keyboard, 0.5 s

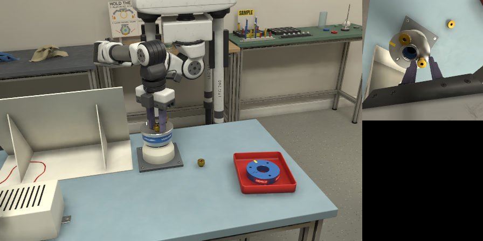R -90 448 864, 0 100 0, 81 1 -59, 31. Base. Camera 588, -2 45 89, 100 4 0

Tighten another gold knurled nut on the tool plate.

> q53 x22
